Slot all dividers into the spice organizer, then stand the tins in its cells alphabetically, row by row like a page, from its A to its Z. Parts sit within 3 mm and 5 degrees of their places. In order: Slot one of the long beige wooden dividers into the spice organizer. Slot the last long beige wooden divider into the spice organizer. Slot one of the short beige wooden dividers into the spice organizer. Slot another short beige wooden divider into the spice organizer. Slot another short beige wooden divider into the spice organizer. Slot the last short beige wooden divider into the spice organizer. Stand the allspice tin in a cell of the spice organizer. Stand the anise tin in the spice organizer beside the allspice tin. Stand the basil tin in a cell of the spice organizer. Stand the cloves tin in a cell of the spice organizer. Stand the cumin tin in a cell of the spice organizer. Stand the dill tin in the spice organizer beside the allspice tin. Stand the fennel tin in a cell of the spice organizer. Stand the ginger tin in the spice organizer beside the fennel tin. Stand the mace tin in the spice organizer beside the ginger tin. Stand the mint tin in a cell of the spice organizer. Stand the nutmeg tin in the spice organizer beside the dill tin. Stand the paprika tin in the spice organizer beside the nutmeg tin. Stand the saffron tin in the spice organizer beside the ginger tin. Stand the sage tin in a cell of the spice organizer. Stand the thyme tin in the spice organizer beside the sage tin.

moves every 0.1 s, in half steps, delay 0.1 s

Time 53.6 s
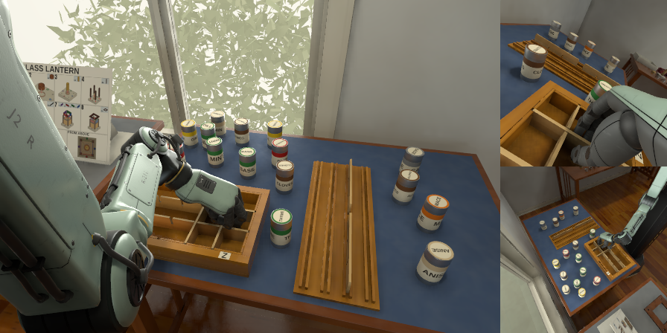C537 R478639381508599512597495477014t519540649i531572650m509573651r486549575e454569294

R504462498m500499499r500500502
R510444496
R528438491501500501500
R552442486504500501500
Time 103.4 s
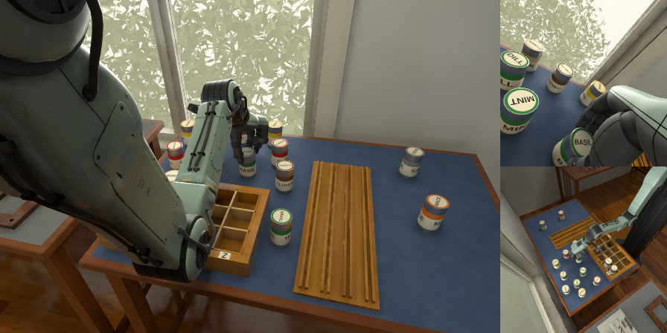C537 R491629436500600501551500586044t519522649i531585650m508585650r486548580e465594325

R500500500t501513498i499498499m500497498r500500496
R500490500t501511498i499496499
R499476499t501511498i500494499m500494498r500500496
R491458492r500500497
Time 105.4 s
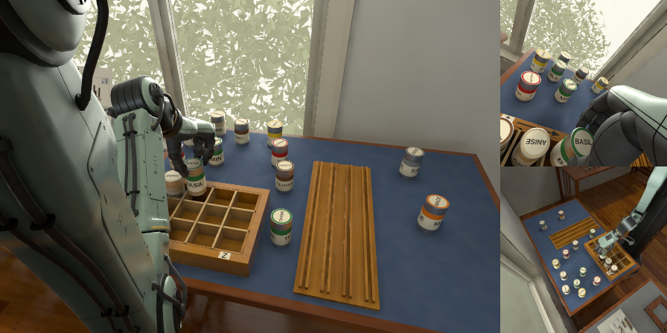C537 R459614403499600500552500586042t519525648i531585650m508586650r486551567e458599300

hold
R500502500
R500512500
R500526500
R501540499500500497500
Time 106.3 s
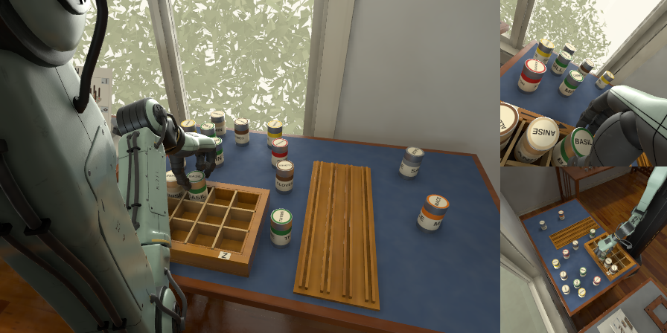C537 R459625402501600500552500586042t519525648i531585650m508586650r486551567e459599296

R500508500t500499500i500501500m500501500
hold
R500502500t500499500i500501500m500501500
Rt500499500i500501500m500501500
Rt500497500i500503500m500503500
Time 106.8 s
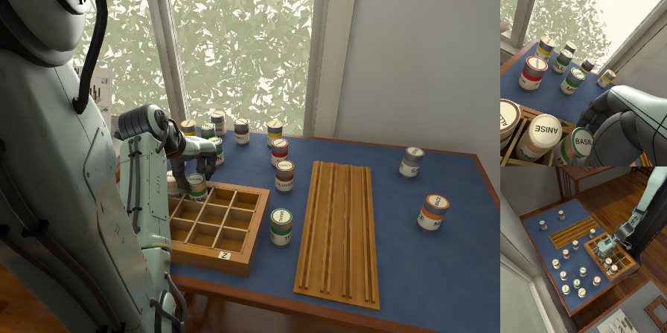C537 R459627403500600501552499586045t519523649i531587650m508587650r486551567e459599294

hold
R500498500i500503500m500503500r500499502
R500488500t501500500r500498506
R501476501i500502500m500502500r500499506
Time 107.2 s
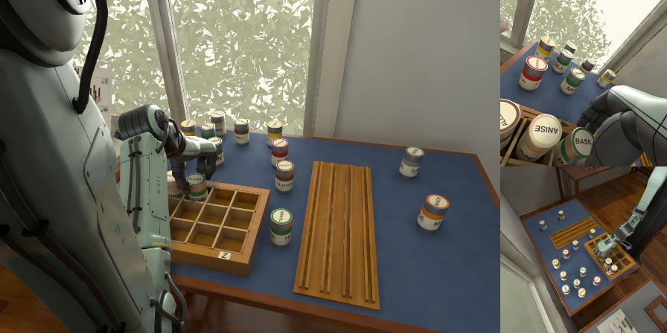C537 R459626403500600501552499586051t519520649i531590650m508591650r486551569e459599294

R506462503t500497500i500504500m500504500r500499507
R514456505t500497500r500499506
R537462510r500499505
R561474517
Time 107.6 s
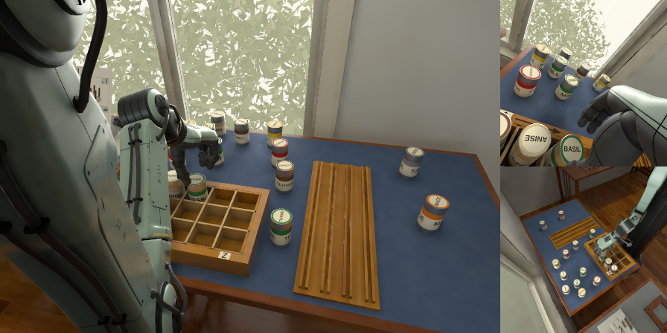C537 R461618403500600501551499586057t519518649i531594650m508594650r486549577e459599297

R583484524r500500502
R595494527
R603500529
R601504527
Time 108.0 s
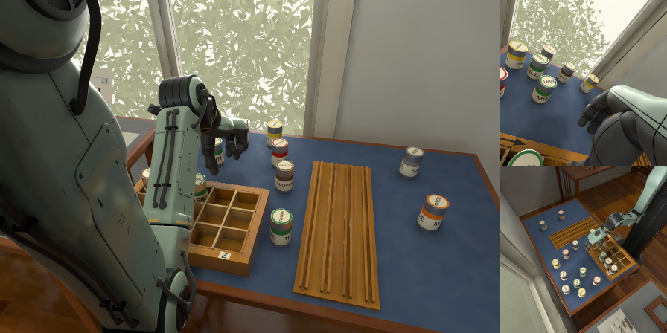C537 R480615409500600500551500586058t519518649i531594650m508595650r486549580e460599304

R600504529
R600506529
R595508527
R588510526
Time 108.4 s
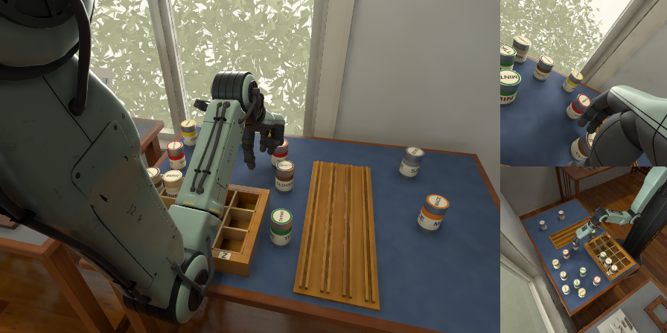C537 R502617415499600500551500586058t519518649i531594650m508595650r486549580e465597312

R571510521
R550510514
R526516508
R509520503500500500500
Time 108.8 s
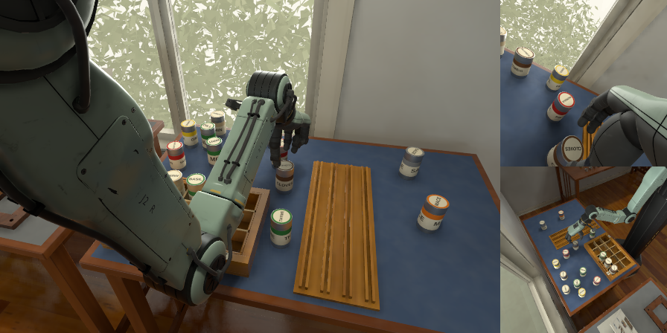C537 R516619419500600500551500586058t519518649i531594650m508595650r486549580e471595319

R500514500
hold
hold
R497512500
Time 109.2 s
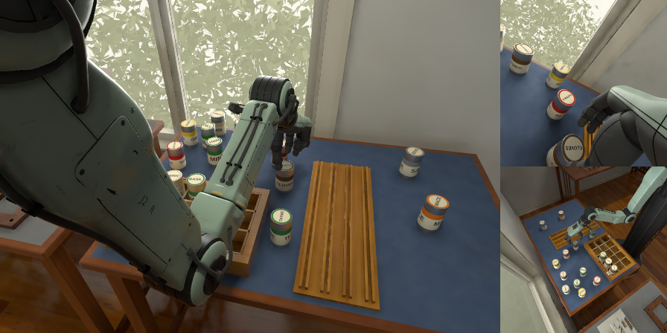C537 R517621419499600500551500586058t519518649i531594650m508595650r486549580e471595318

R497524500t500502500i500498500m500498500
R500532500t500505500i500495500m500495500
R501532501m500495500
R500524500t500504500i500495500m500495500
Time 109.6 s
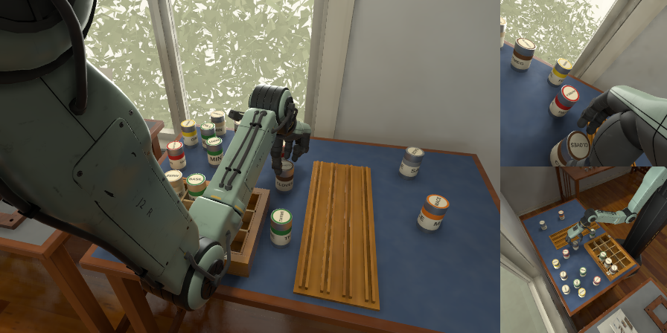C537 R517626419499600500551500586054t520520649i531592650m508593650r486549580e471596317

R500514500t500504500i500495500m500495500
R500508500i500495500m500495500
Rt500504500i500495500m500495500
Rt500501500i499500500m500499500
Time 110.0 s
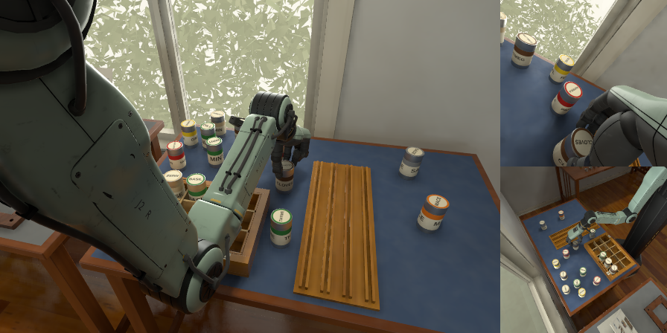C537 R517629419499600500551500586043t520523649i531585650m508586650r486549580e470596316

Rt500505499i499499499m500498499r500500499
Rt500509498i499497499m500497498r500500496
Rt501511498i500495499m500495498
R500498500r500500496
R500488500r500500497
R497476500r500500497
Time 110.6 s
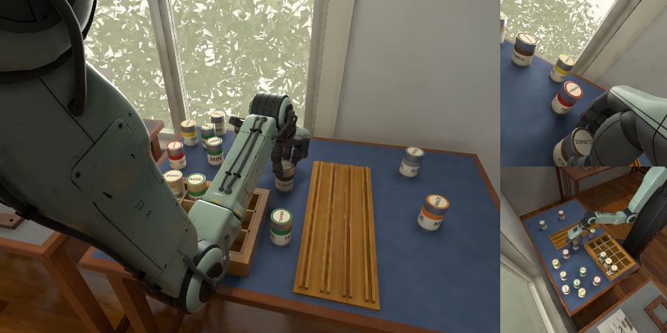C537 R517630419499600500551500586042t520525648i531585650m508586649r486549576e470596316

R487458499t500509499r500501497
R474444495r500501497
R453442488
R433446483499502499500r500501497
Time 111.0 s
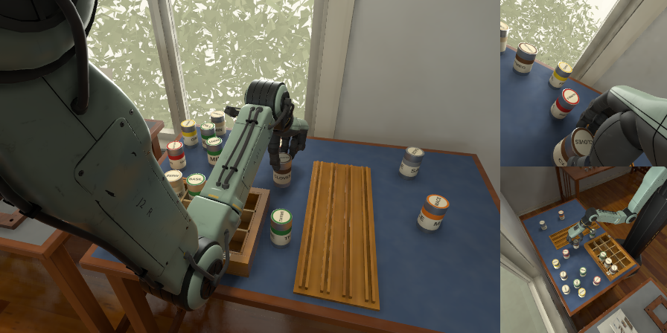C537 R514621419500600500551500586042t520524648i531585650m508586649r486550572e470596317

R417458476
R410470470
R411480460r500501498
R414486454
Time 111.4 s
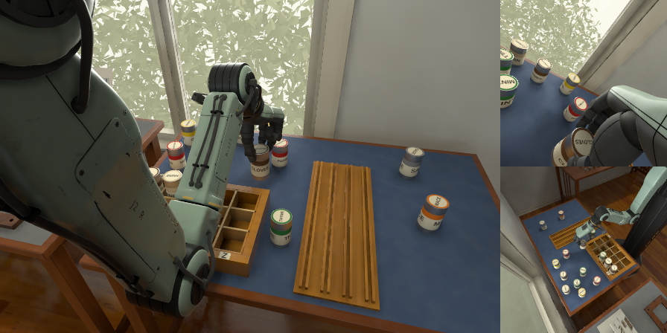C537 R497612414501600500552499585042t519524649i531585650m508586649r486550569e465597313

R420494451
R428500451
R445506459
R464512468
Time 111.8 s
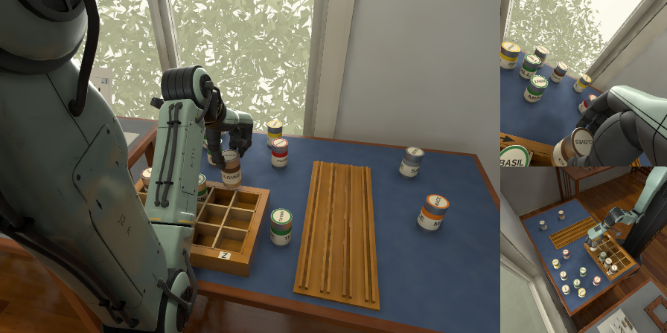C537 R479610403501600500552499585042t519524649i531585650m508586649r486551567e460599303

R483518483
R494522494
R499514499
R500506500
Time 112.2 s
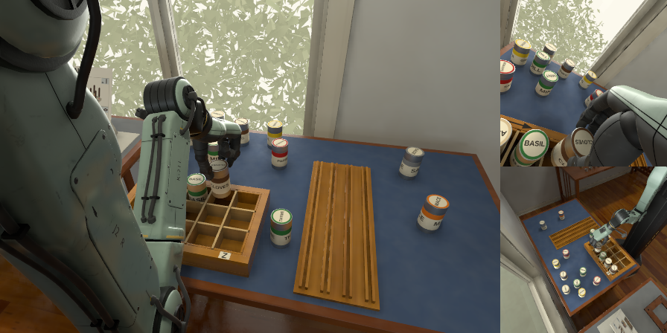C537 R474613399500600500552500585042t519524649i531585650m508586649r486551567e460599297

hold
hold
R500512500
R500526500500500503500
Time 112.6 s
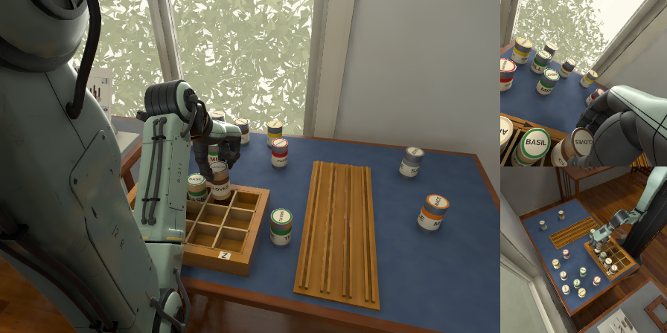C537 R474614399500600500552500585042t519524649i531585650m508586649r486551567e460599296

R500538500
R500544500
R499540499
R499530499t500507499i500497500m500496500
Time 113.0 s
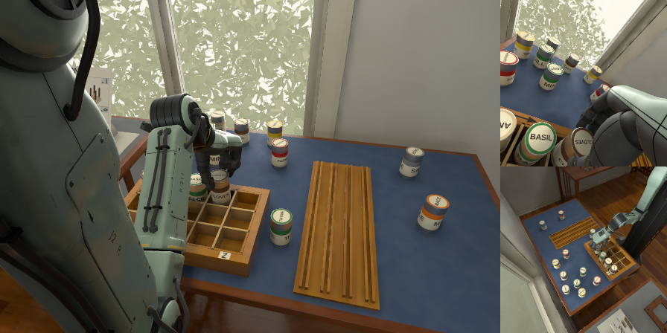C537 R474622399499600499552501585042t519524649i531585650m508586649r486551567e459599293

R500518500t500502500i500499500m500499500
R500508500t500499500i500501500m500500499
Rm500501500
Ri500501500m500501500
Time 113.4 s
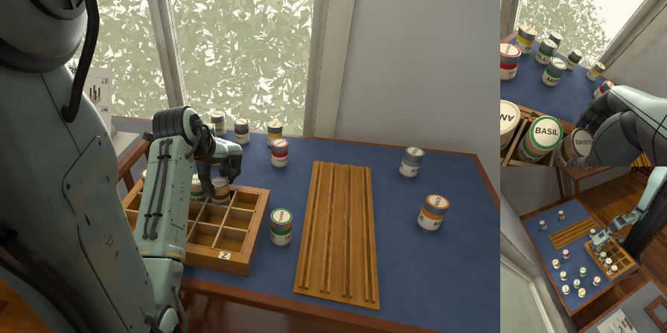C537 R474626399499600500552501585043t519524649i531586650m508586650r486551567e459599291

R503502500t500499500i500501500m500502500
Rt500497500i500503500m500503500
R500500500
hold
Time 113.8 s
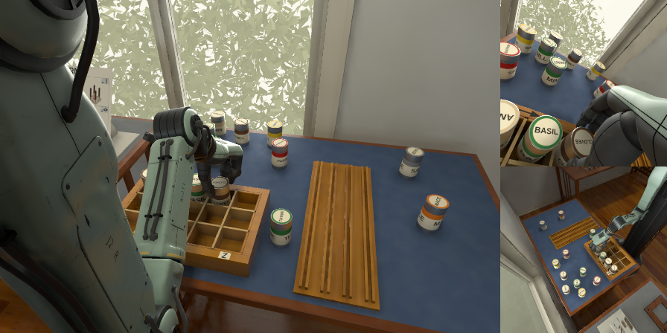C537 R474627399499600500552501585046t519522649i531587650m508588650r486551567e459599290

R500498500t500501500i500502500m500501500r500499503
R500488500t500501500m500501500r500497507
R500476500t501500500i500502500m500502500r500497508
R500464506t500497500i500504500m500504500r500498507
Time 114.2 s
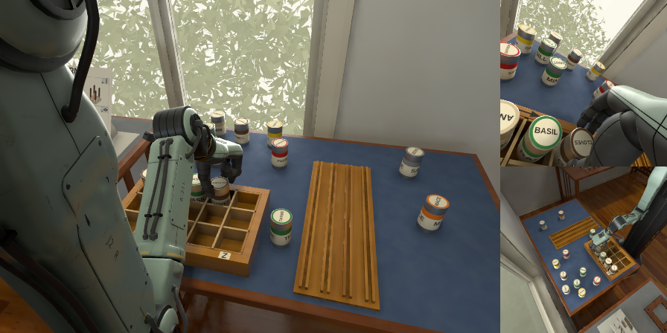C537 R474626399499600500552501585051t519521649i531590650m508590650r486550571e459599291

R499458516500498500500r500500505
R495462540500494500500r500500504
R492472564500490500500m500501500
R489484587499484499500
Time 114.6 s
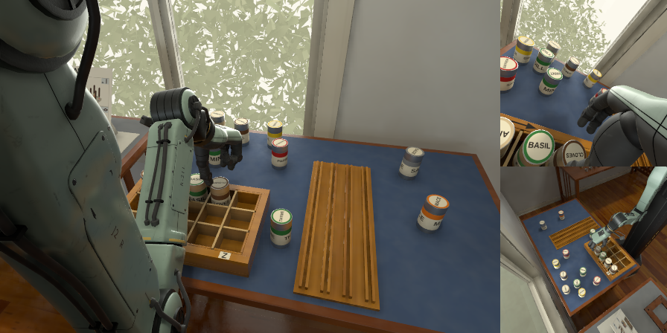C537 R474618403499600500550500586057t519518649i531594650m508594650r486548579e460599298

R490492601499480499500
R488496605500480500500
R490500604503480500500
R490500604503478500500
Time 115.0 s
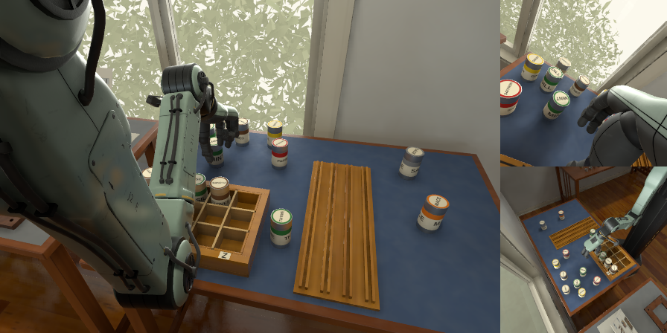C537 R471615424500600498538502592057t519518649i531594650m508595650r486548580e461596318

R490500604503478500500
R488502605503478500500
R488504605503480500500
R490502604503480500500
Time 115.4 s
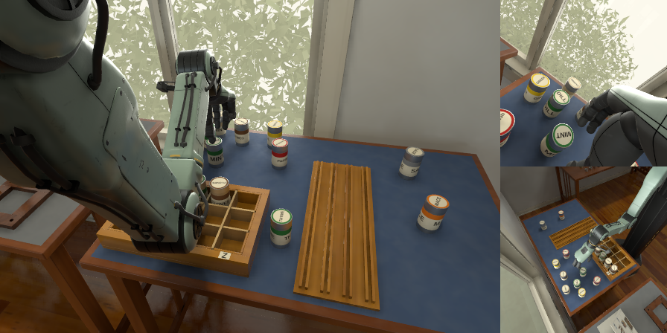C537 R469616447500600499522501597057t519518649i531594650m508595650r486548580e462589337

R488502602503480500500
R490504595504480501500
R489504589504482501500
R492504581503484500500
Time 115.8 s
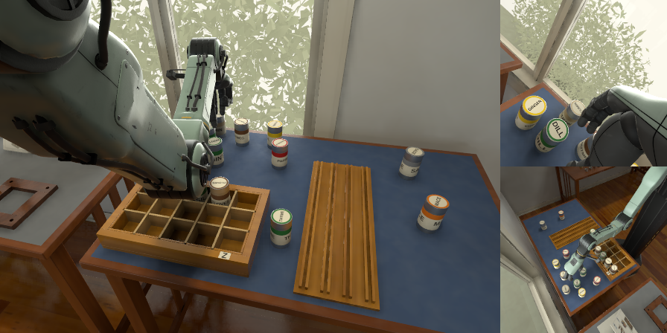C537 R467616469500600499507501600057t519518649i531594650m508595650r486548580e464578356

R492504570503486500500
R493506562503488500500
R494508555503492500500
R496510551501494501500
